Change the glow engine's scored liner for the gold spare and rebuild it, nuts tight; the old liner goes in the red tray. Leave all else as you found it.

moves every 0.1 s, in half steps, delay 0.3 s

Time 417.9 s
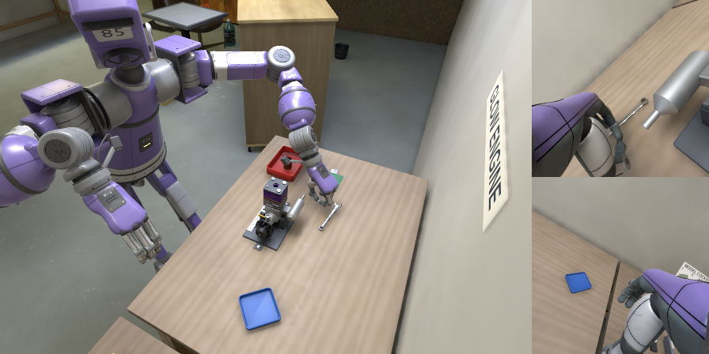C543 R432633348500600500578501438069t515505625i521589625m504589626r488589622e341604349 L540690428500600500426500567001t518466607i519445608m507455563r490457556e508611513

L479396491502422500500e506456443
L468398486500416500500e504454425
L453414482502412502500e500458409
L436432476502412502500e494464394
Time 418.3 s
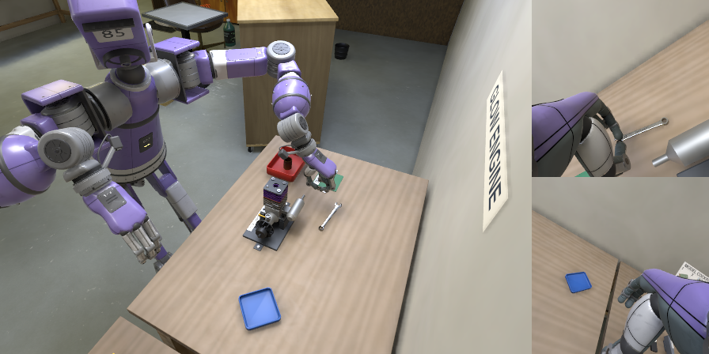C543 R432632348500600500578500438069t515505625i521589625m504589626r488589622e341604349 L537671427500600500404500526001t518466607i519445608m507455563r490457556e509603506

L419454469502412502500e482452381
L404476465502414502500e469438377
Re500498500 L400486461502418500500e453434379
L404498465502426500500e449448392
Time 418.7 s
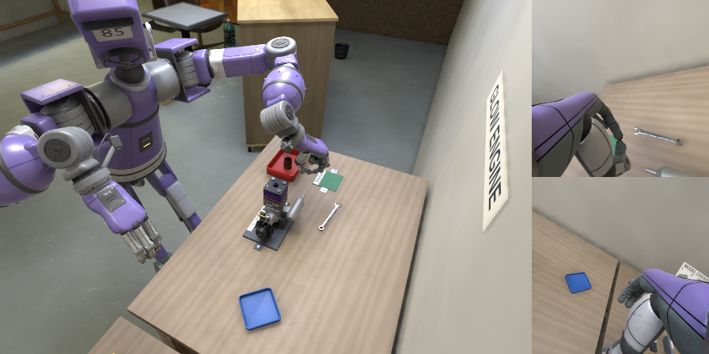C543 R432633348499600500578501438069t515505625i521589625m504589626r488589622e341604349 L524654422499600499409499458001t518466607i519445608m507455563r490457556e508595486

L417500469502436502500e447456410
L434500477500450502500e457468435
L451504482500464502500
L472512490500478502500
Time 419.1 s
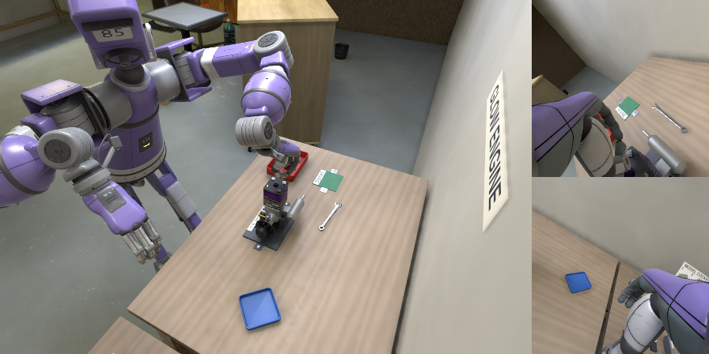C543 R432633348500600500578501438069t515505625i521589625m504589626r488589622e341604349 L507652416501600500439500420001t518466607i519445608m507455563r490457556e498583464

L487522494500490502500
L496522499
L498518498500500500500
hold
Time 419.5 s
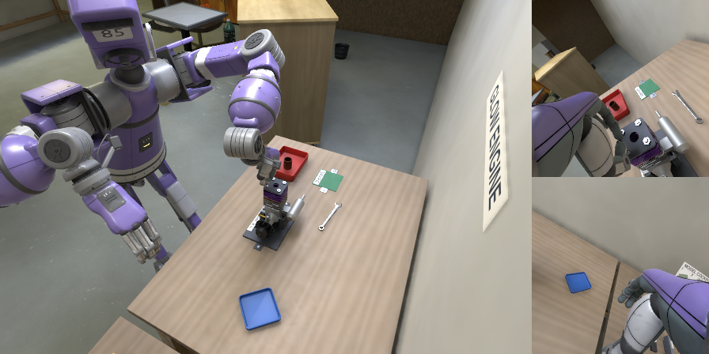C543 R432633348500600500578500438069t515505625i521589625m504589626r488589622e341604349 L498653412500600500460500409001t518466607i519445608m507455563r490457556e495583458

L500504500
hold
hold
hold
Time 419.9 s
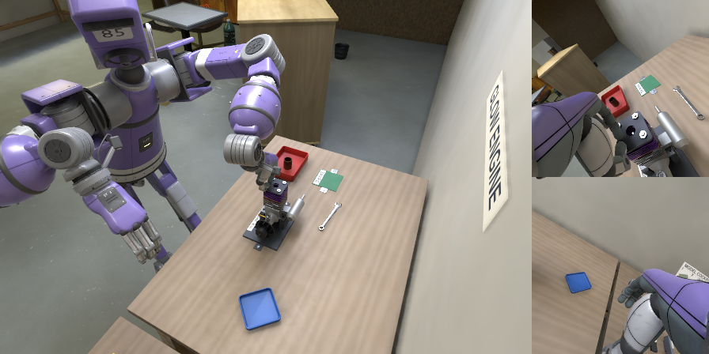C543 R432633348500600500578500438069t515505625i521589625m504589626r488589622e341604349 L497656412500600500460500408001t518466607i519445608m507455563r490457556e495584457

L500502500
L502502500
L502504500
L500504500
L500506500
L500504500
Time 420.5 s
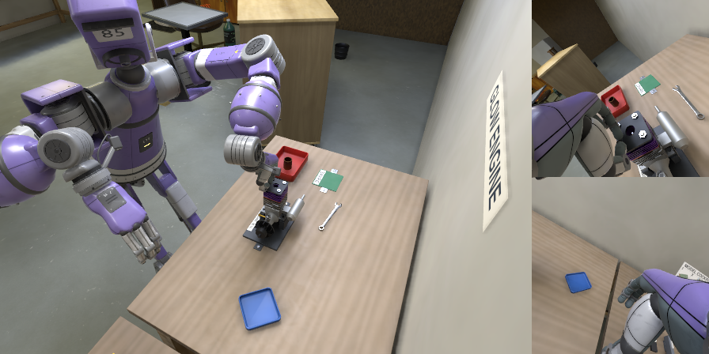C543 R432633348500600500578501438069t515505625i521589625m504589626r488589622e341604349 L498657412500600500460500408001t518466607i519445608m507455563r490457556e495585457

L500504500
L500500500
hold
hold
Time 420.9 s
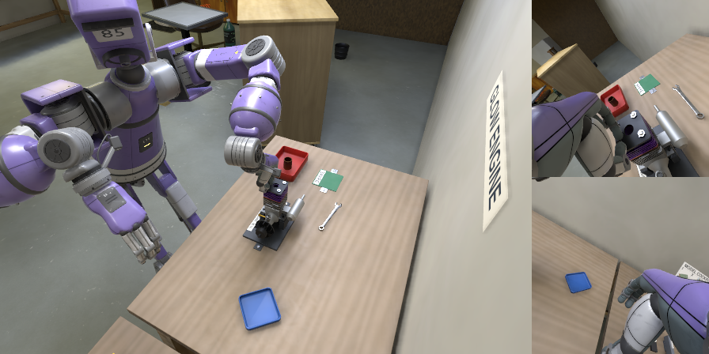C543 R432633348500600500578501438069t515505625i521589625m504589626r488589622e341604349 L498657412500600500460500408001t517466607i519445608m507455563r490457556e495585457

hold
Lt502493497
hold
L502500500500512500500t502490495i501508495
L502502502500534500500i501509495
L502502502500550500500t502489495i502509495
L502502502500556500500
L502502500500558500500
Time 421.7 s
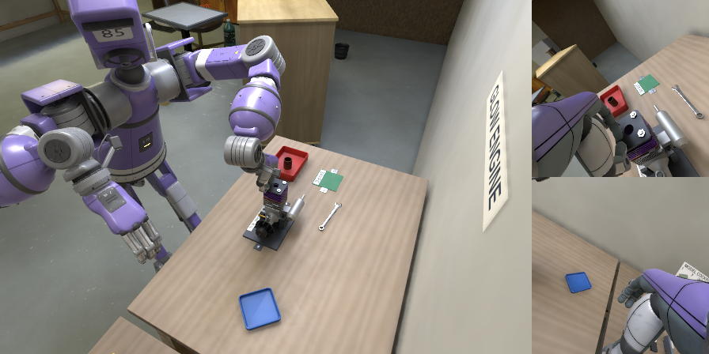C543 R432633348500600500578500438069t515505625i521589625m504589626r488589622e341604349 L498657412500600500454500411001t518466607i519445608m507455563r490457556e495584458

L500502498500558500500e505482524
L502502498500556500500
L502502498500558500500
L504502497500556500500
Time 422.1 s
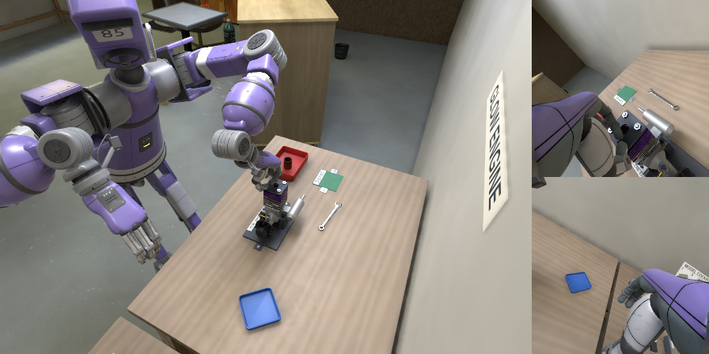C543 R432633348500600500578500438069t515505625i521589625m504589626r488589622e341604349 L498657412500600500423500437001t519466607i520446608m507455563r490457556e497581463

L504502497500556500500
L504502497500556500500e512490541
L502502500500558502500
L502502500500564502500
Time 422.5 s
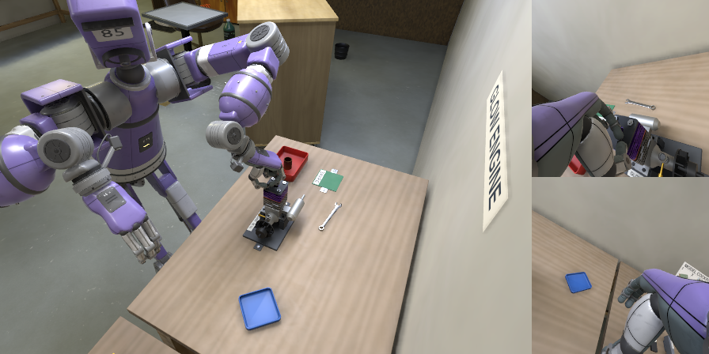C543 R432633348500600500578500438069t515505625i521589625m504589626r488589622e341604349 L498657412500600500404500474001t518466607i520446608m507455563r490457556e499579470

L502502498500576500500e517500566
L500502498500588500500
L500502498500590500500e515508583
L500502498500590502500
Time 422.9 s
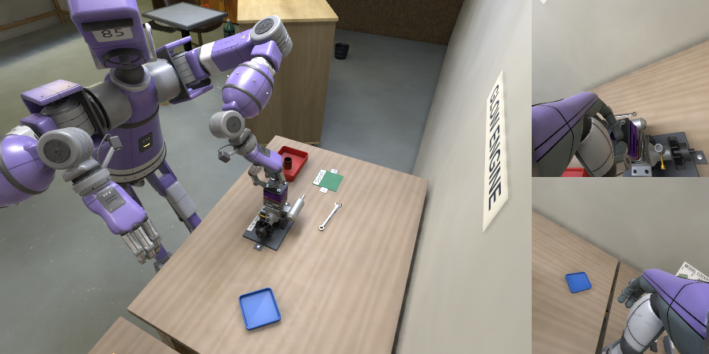C543 R432633348500600500578500438069t515505625i521589625m504589626r488589622e341604349 L498657411500600500402500519001t518466607i520446608m507455563r490457556e502578481

L500502498500592502500e515534583
L500502500498590502500
L498502500498586500500
L498502500500570500500
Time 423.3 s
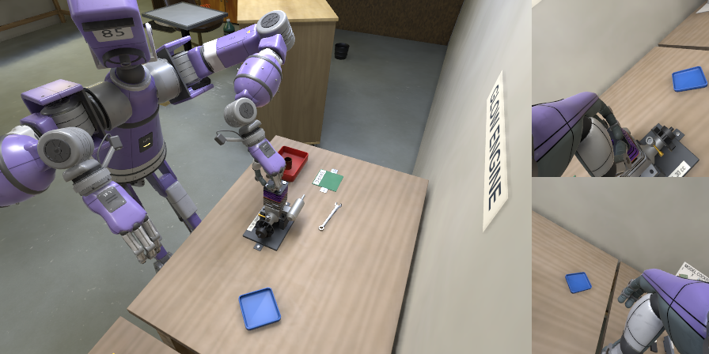C543 R432633348500600500578500438069t515505625i521589625m504589626r488589622e341604349 L498657411500600501440499580000t518466607i520446608m507455563r490457556e505582498

L500498500500540500500
L500496500
hold
L500496500
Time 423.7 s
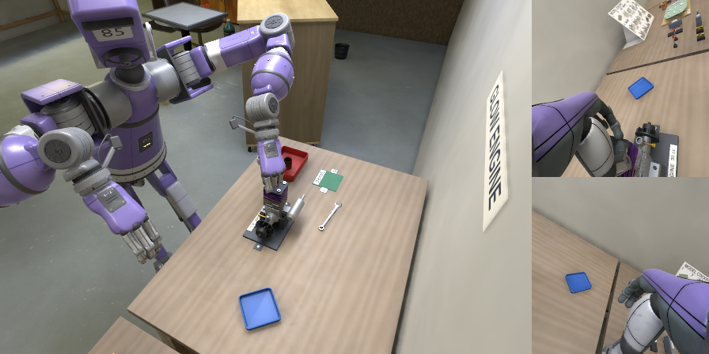C543 R432633348500600500578501438069t515505625i521589625m504589626r488589622e341604349 L497657411500600501484499599000t519465607i520445608m507455563r490457556e506585505

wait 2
L505498503t501493496i501506496
L507500505500498500500t500498499i500502499
L505500505500488500500t500501500i500499500
L503500504500474500500t499502500e502508502
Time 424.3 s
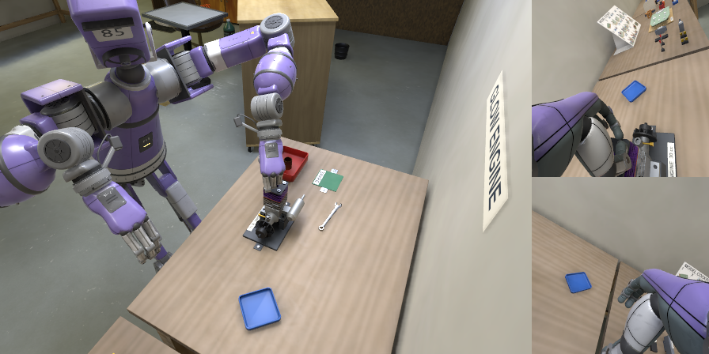C543 R432633348500600500578500438069t515505625i521589625m504589626r488589622e341604349 L497657411500600500486500599000t519465607i520445609m507455563r490457556e506585505

L499502504502446500500t500504500i500498499e509528491
L499500504500418500500t500504500i500498499e513536476
L498498502500396500500t500504500i500497499
L498498500500388500500t500501501i500497500
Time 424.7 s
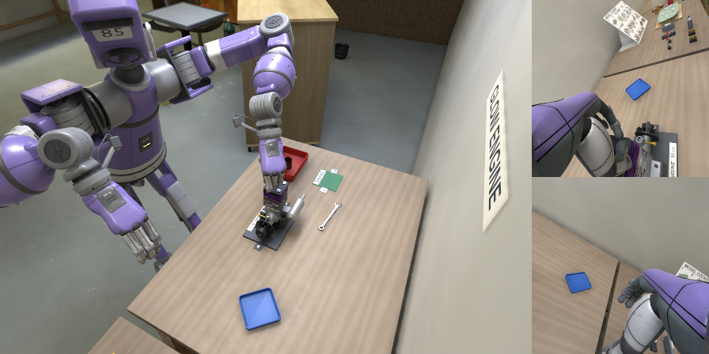C543 R432633348500600500578501438069t515505625i521589625m504589626r488589622e341604349 L498657412500600500473500596002t519466607i520443609m507455563r490457556e506587505

L498502500500388498500t499499500i499497500m500501503r500501503e492484394
L498502500500388498500m500501506r500501505e481476388
L498502500502388498500i499500499r500501505e475484388
L496502501502386500500t499499499m500500506r500501506e472494397
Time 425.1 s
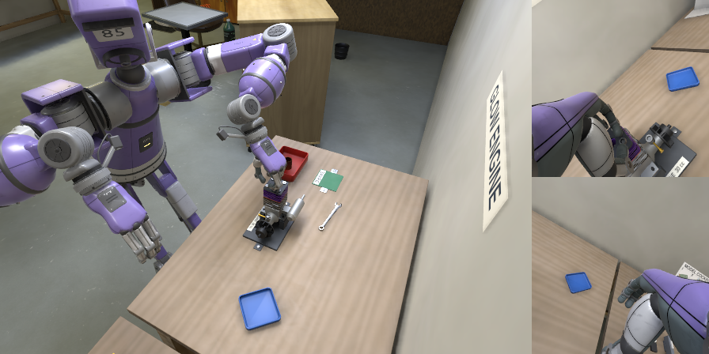C543 R432632348500600500578500438069t515505625i521589625m504589626r488589622e341604349 L498657412499600500415499552007t519469608i520439609m507455563r490457556e507589490

L496504501502386500500i499500500m500500505r500501505e465492404
L496506499502388500500m499500504e460482417
L498506498502420500500m499500503e468484442
L500502498502464500500r500500501
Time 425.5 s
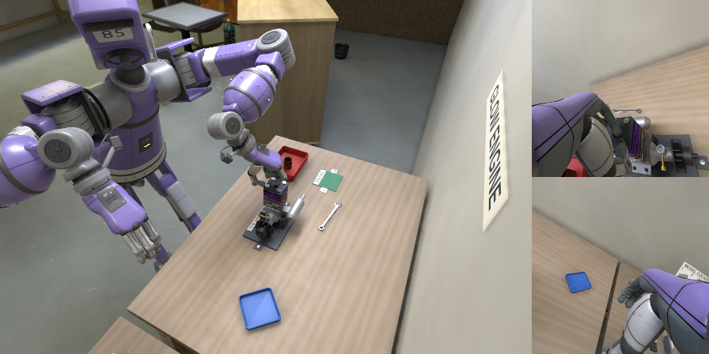C543 R432632348500600500578500438069t515505625i521589625m504589626r488589622e341604349 L497657412500600499404499473006t518468607i519439608m507456571r490459563e501586469

hold
L500498502500500500500
hold
Lt500499500i500502500
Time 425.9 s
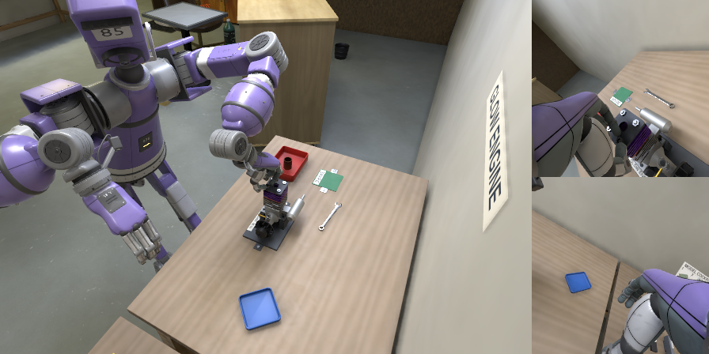C543 R432633348499600500578501438069t515505625i521589625m504589626r488589622e341604349 L497658412500600500426500433005t517467606i518438608m506456574r490459566e497584461

Lt500496500i500505500
L500500500500502500500i500506500
L500500502500504500500i501506499
L500502502500504500500t500502500i501506499
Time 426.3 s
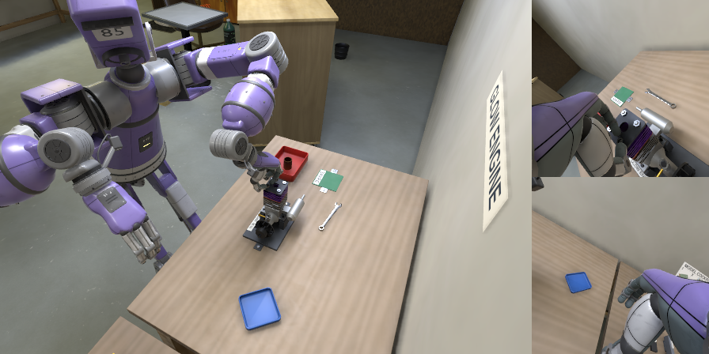C543 R432633348500600500578501438069t515505625i521589625m504589626r488589622e341604349 L497658412500600500426500433004t517467606i518439608m506456574r490459566e497584462

L502502502500512500500t500501499i500502499
L502502500500524500500t501496497i501504497m500500498r500500498
L502500500500554500500t501492496i501506496m500500497r500500497
L502500500500586500500t501491496i502507496m500500497e515478552
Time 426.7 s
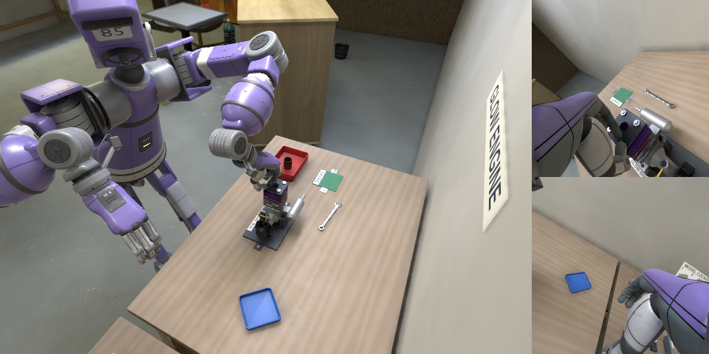C543 R432633348500600500578500438069t515505625i521589625m504589626r488589622e341604349 L497658413500600500424500435001t517466607i519445609m506456574r490459566e498584462

L502500500500608500500t501490496i502509496m500500497r500500497
L502500500500612502500i501509495m500500497r500500497
L502500498500614502500m500500497e526500601
L502502498500614500500m500500497r500500497e520504606
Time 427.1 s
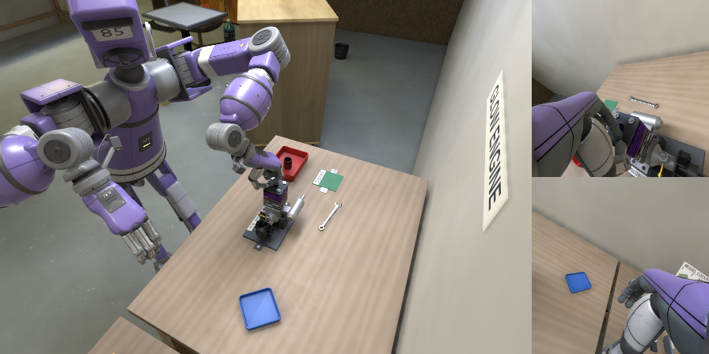C543 R432633348500600500578501438069t515505625i521589625m504589626r488589622e341604349 L497658412500600500403500476000t518465606i520445608m506456571r490459563e501581472

L502502500500612500500
L502502498500612502500m500500497r500499497e509514596
L500502498500602502500
L500502500498588500500m500500497r500499498
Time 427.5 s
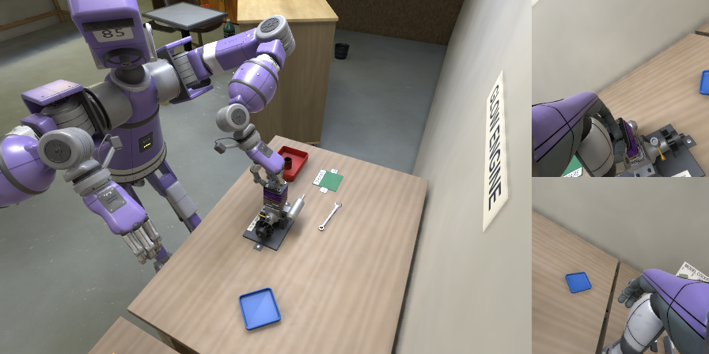C543 R432633348500600500578500438069t515505625i521589625m504589626r488589622e341604349 L498658412500600500417500555000t518465606i518444608m506456567r490459559e505582493

L500502500498576500500
L500502500500570502500
L500502498500568502500i502510494m500499499r500499499e511542509
L500502498500566500500e519574509
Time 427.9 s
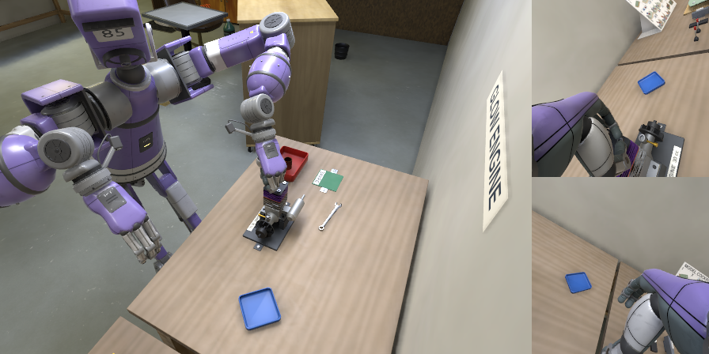C543 R432633348500600500578501438069t515505625i521589625m504589626r488589622e341604349 L498658411500600500472500596000t518464606i518444608m506456564r490458557e505584505

L500502500500570500500
L500502500500578502500
L500500498500588502500
L498502498500598500500
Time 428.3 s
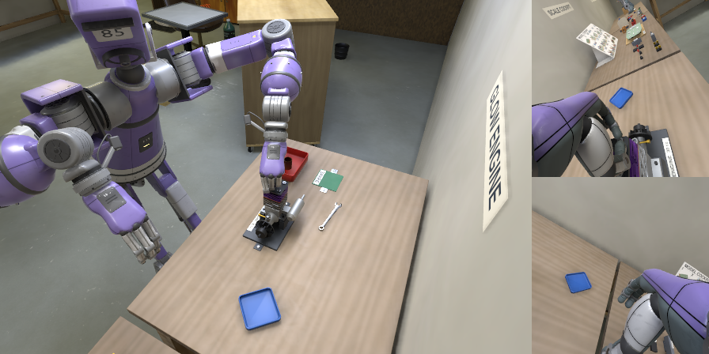C543 R432633348500600500578500438069t515505625i521589625m504589626r488589622e341604349 L498658411501600500521500598000t518464606i518444608m506455563r490457556e508595506

L498502500500606500500e503524417
L498502500500612500500
L498502500500616500500
L498500500500616500500e479508392
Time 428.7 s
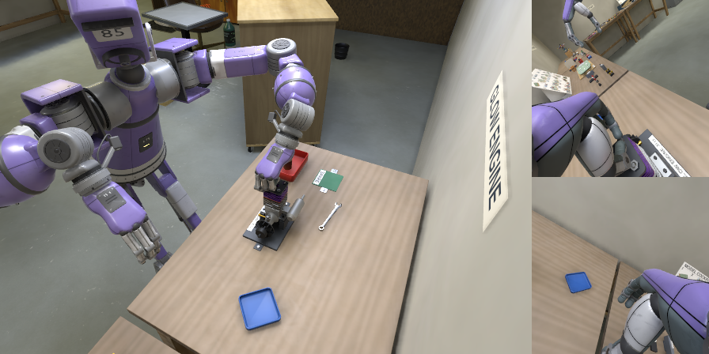C543 R432633348500600500578500438069t515505625i521589625m504589626r488589622e341604349 L497658411500600500576500565000t518464606i518444608m506455563r490457556e510603494

L496500503500612500500
L498500502502580498500
L498500500502538498500
hold
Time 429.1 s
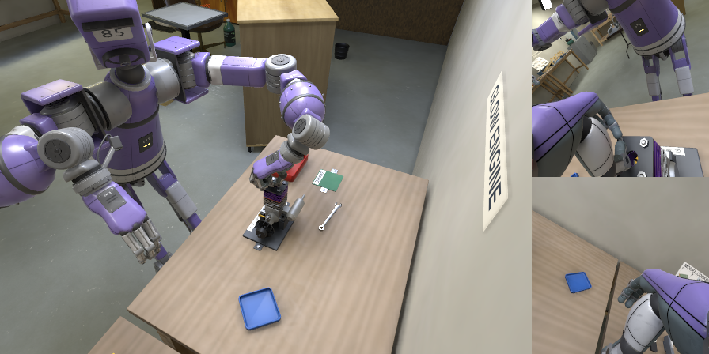C543 R432632348500600500578500438069t515505625i521589625m504589626r488589622e341604349 L497658411500600500599500488000t518464606i518444608m506455563r490457556e506605473

hold
L502500500t500492495i502509495
L502500500500496500500t500496498i501504498
L502500500500488500500t500501500i499500500
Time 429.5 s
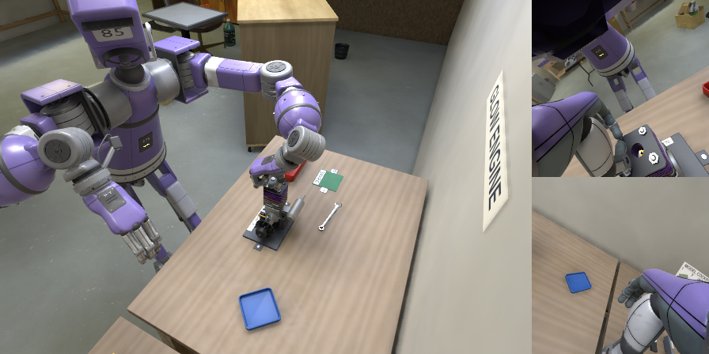C543 R432633348500600500578501438069t515505625i521589625m504589626r488589622e341604349 L497658411500600500593500462000t518465606i519444608m506455563r490457556e505605468

L504498499500472500500i499499500e507494521
L504498499500438500500t500503500i500498500
L504496499500406500500t500503500i500498499e523494582
L504498501498390500500t500503500i500497499
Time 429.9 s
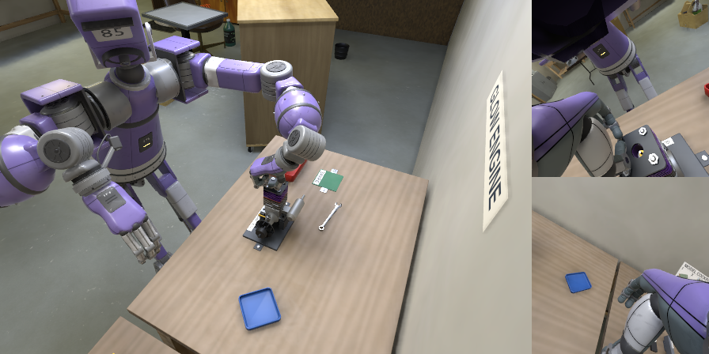C543 R432633348500600500578500438069t515505625i521589625m504589626r488589622e341604349 L497658411500600500596500472001t518465606i518443609m506455563r490457556e505605470

L504498501498386500500t500501500e515486611
L502498502498384500500
L502498502498388500500t500499500i500498500m500501505r500502504e498470591
L500500502498398500500i500499500m500501506r500503506
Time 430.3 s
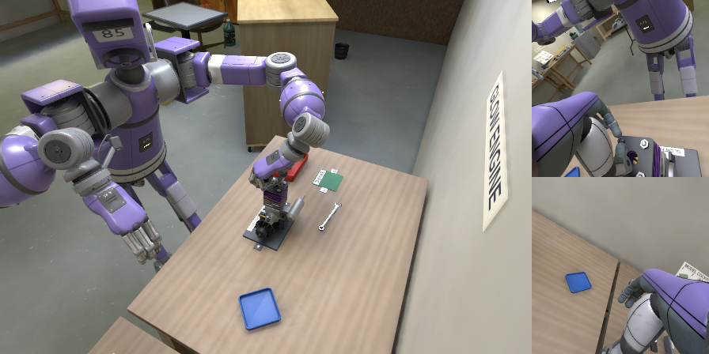C543 R432632348500600500578500438069t515505625i521589625m504589626r488589622e341604349 L498658411501600501590499544006t518468606i518440608m506455563r490457556e510603490

L500500502498410500500m500500506r500502508e489444550
L500500502498418500500m500500506
L500498502498422502500m500500505r500500504
L496500503500426502500m500501504e493478511
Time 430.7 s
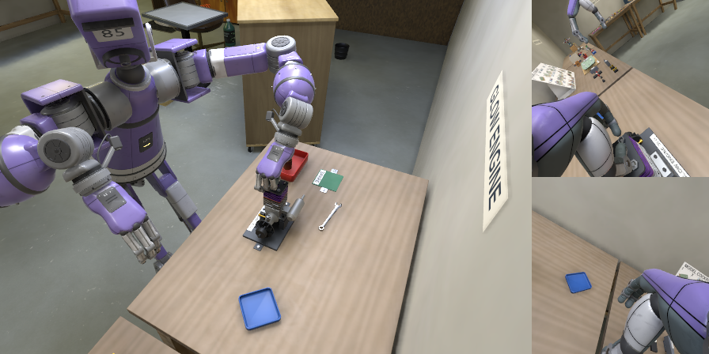C543 R432633348500600500578501438069t515505625i521589625m504589626r488589622e341604349 L498658411501600501537499593005t518467606i518439608m506456568r490460562e508595505

L496500503500426500500m500500502e503512504
L500500502500418500500r500500501e511542492
L502496500498406500500
L502502500500396500500
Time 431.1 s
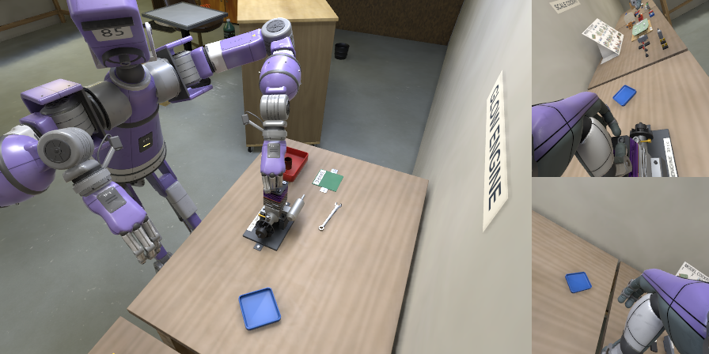C543 R432633348499600500578501438069t515505625i521589625m504589626r488589622e341604349 L498658412500600501490499599005t518467606i518438608m506457574r490460565e507590507

L500496498500390498500
L498500500500386498500e496490396
L496502501500384500500e484480383
L498500500502384500500
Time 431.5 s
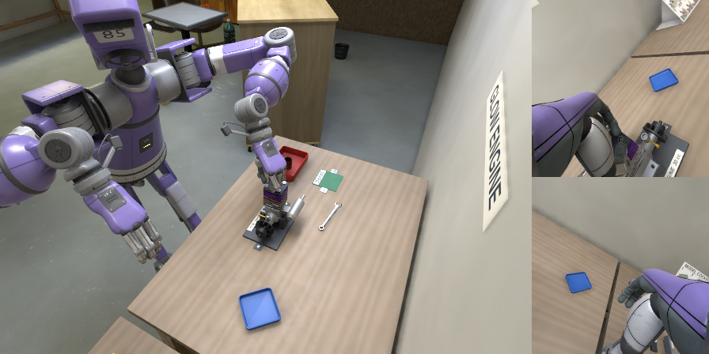C543 R432632348500600500578500438069t515505625i521589625m504589626r488589622e341604349 L498658412499600500429499570005t518467606i518438608m506456574r490460566e508593496

L498500500504384499500e469480391
Re500502500 L496504501504386499500e456460399
L496504499502386500500e449452410
L498504498502416500500e459464439
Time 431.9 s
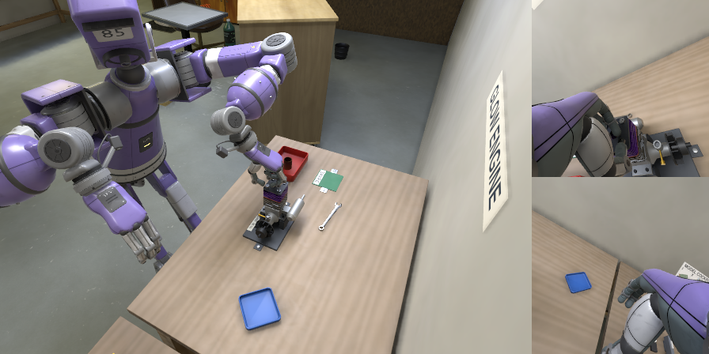C543 R432633348500600500578501438069t515505625i521589625m504589626r488589622e341604349 L497658412499600499401499485005t518467606i518438608m506456574r490460566e505590474

L500500498500462500500
L500500502500492500500
hold
Lt500499500i500501500
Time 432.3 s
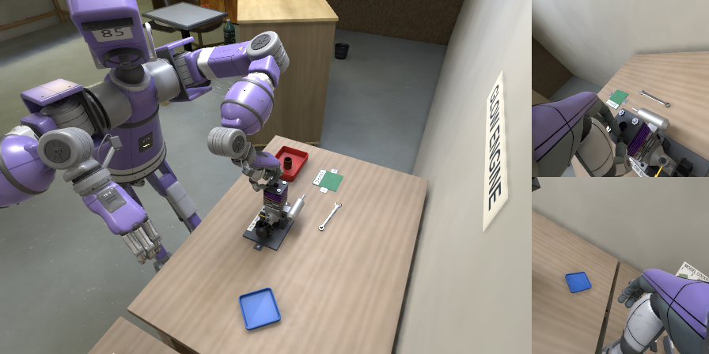C543 R432633348499600500578501438069t515505625i521589625m504589626r488589622e341605349 L497659412500600500425500434005t518467606i518438608m506456574r490460566e497583461

Lt499495500i500505500
L502502500500502500500
L502502502500504500500t500497500i501505500
Lt501503500i501505500
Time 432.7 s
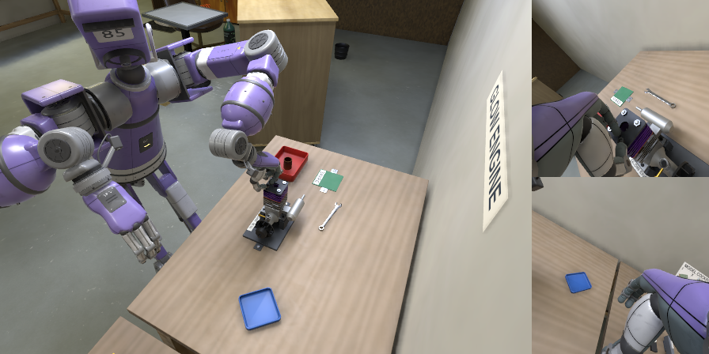C543 R432633348500600500578500438069t515505625i521589625m504589626r488589622e341604349 L497658412500600500426500433004t518467606i518439608m506456574r490460566e497583461

L502502502500512500500t500501499i500502499
L502502500500524500500t500497498i500503498m500500498r500500498
L502500500500554500500m500500497r500500497
L502500500500588500500t501495498i501504498m500500497r500500497e515484548
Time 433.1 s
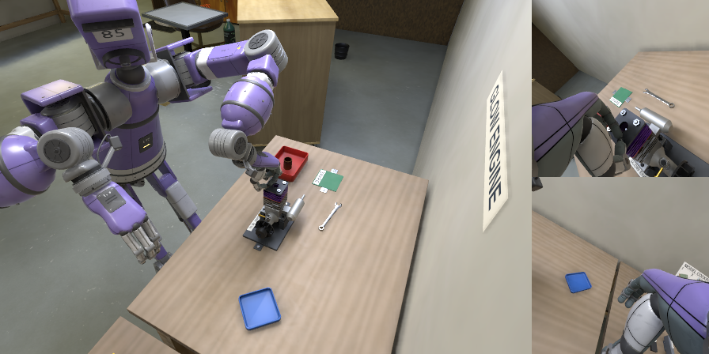C543 R432633348500600500578500438069t515505625i521589625m504589626r488589622e341604349 L497658413500600500424500435001t518466607i519444609m506456574r490460566e497583462

L504500499500608500500t501494498m500500497r500500497
L504500499500612500500i501505498m500500497r500500497e524490586
L504500499500614500500t501493497i501506497m500500497
L502502498500612500500t501492497m500500497r500499498e522508604
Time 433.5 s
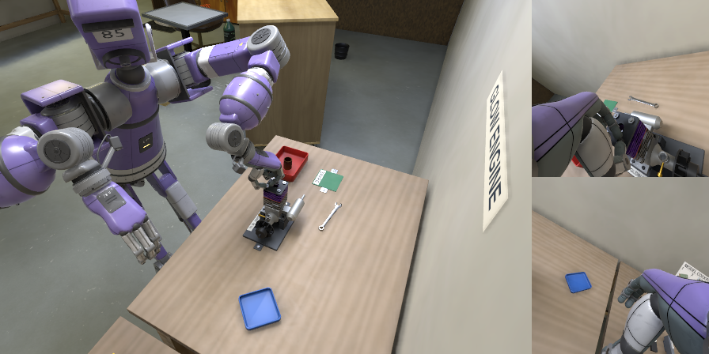C543 R432632348500600500578500438069t515505625i521589625m504589626r488589622e341604349 L497658412500600500403500477000t518465606i519444608m506456571r490460563e500580472

L502502498500612500500t500492496i501507496m500500497r500499498
L502502498500612502500e509514596
L502502500500600502500t501491495i502509495m500499498r500499498
L500502500500584502500
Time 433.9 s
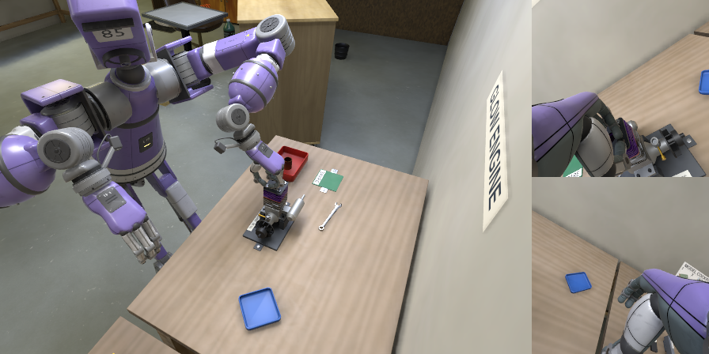C543 R432632348500600500578500438069t515505625i521589625m504589626r488589622e341604349 L498658412500600500417500556000t518465606i519444608m506456567r490459560e505581493

L500502500500574502500t501491495m500499498r500499498e497498525
L500502500498568502500e502512516
L500502498498564500500e512544513
L500502498500562500500t501491496i500510494m500500499r500499499e518566512
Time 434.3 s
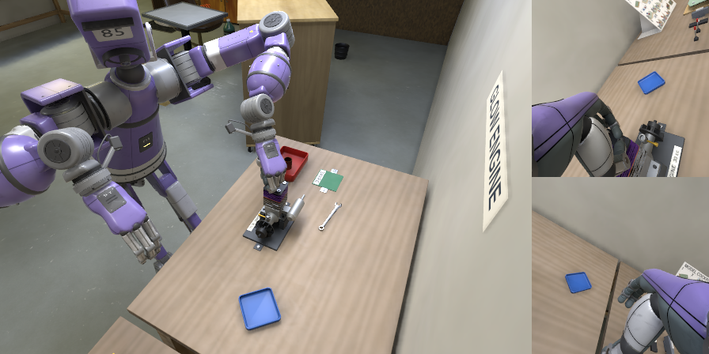C543 R432633348500600500578501438069t515505625i521589625m504589626r488589622e341604349 L498658412500600501472499596000t518464606i520444608m506455565r490458558e505582504

L500502500500566502500
L500502500500574502500
L500502498500584502500
L498502498500594502500
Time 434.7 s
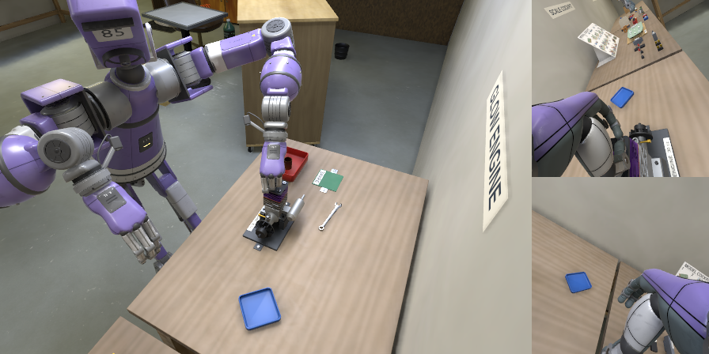C543 R432633348500600500578500438069t515505625i521589625m504589626r488589622e341604349 L498658411501600500520500598000t518464606i518444608m506455563r490457556e508593506

L498502498502606502500e505536417
L498502500502612502500
L498502500500614502500e490514394
L496502501500614500500
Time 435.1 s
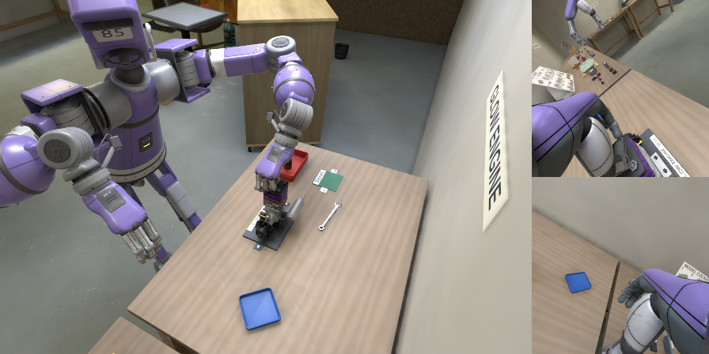C543 R432632348500600500578500438069t515505625i521589625m504589626r488589622e341604349 L498658411501600499574500568000t518464606i518444608m506455563r490457556e510602495

L496502503502614500500e474502397
L496500503502590500500
L498500502502544500500
hold
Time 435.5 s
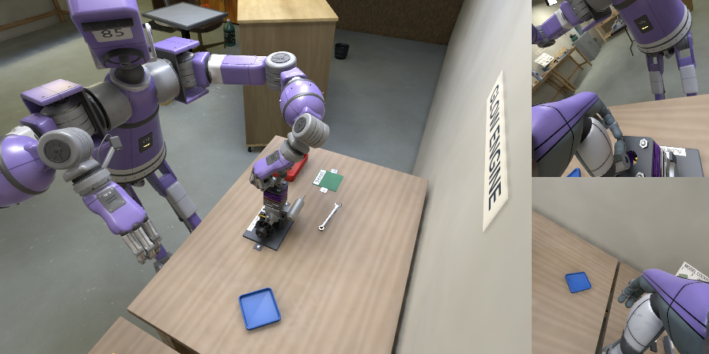C543 R432633348500600500578500438069t515505625i521589625m504589626r488589622e341604349 L497658411500600499600499491000t517464606i518444608m506455563r490457556e506604473

hold
hold
Lt500495498i501506497
L502500500500496500500t499500500i500501500
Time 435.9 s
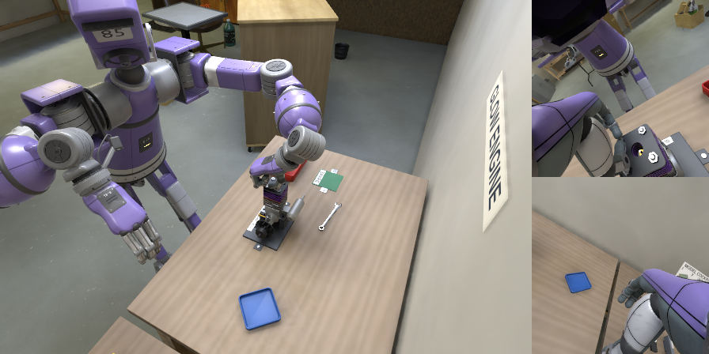C543 R432633348500600500578501438069t515505625i521589625m504589626r488589622e341604349 L497658411500600499592500462000t517464606i518444608m506455563r490457556e505605469

L502500500500488500500t500501500i500499500
L502500500500472500500t501502500i500498500
L504498499500438500500t501503501i500497500e517496548
L504496499500406500500t500503500
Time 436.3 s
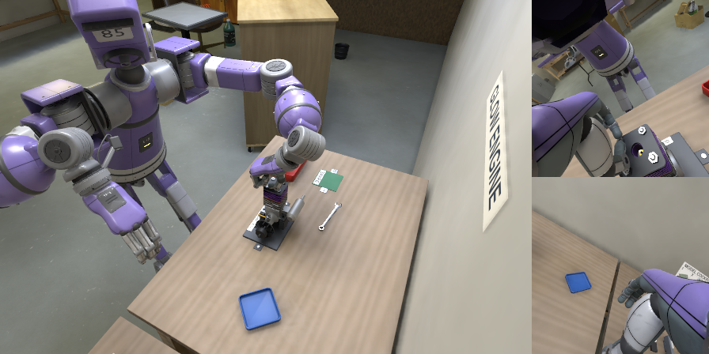C543 R432633348500600500578500438069t515505625i521589625m504589626r488589622e341604349 L497658411500600500593500464000t517464606i518443609m506455563r490457556e505605469

L504496501500388500500t500501500i500498500e522492602
L502498502498384502500
L502498502498384502500e506480606
L502498502498386500500i500499500m500501502r500501501
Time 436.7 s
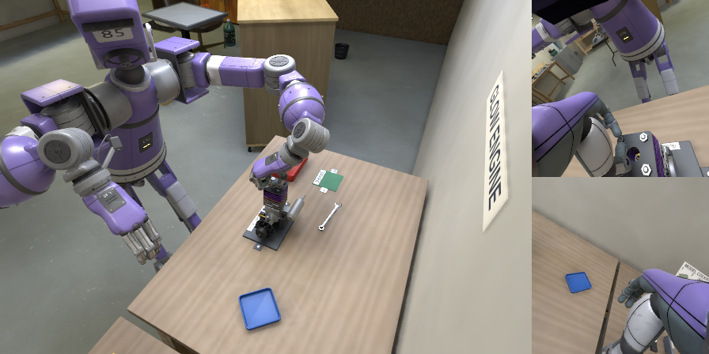C543 R432633348500600500578501438069t515505625i521589625m504589626r488589622e341604349 L498658411501600500599499513005t517467607i518440609m506455563r490457556e509604484

L500498502498398500500i500499499m500501505r500502505e492456572
L498498502498410500500m500500506r500501505e489444550
L500498500498418500500m500500506r500501505
L500500502498424500500m500500506r500501505
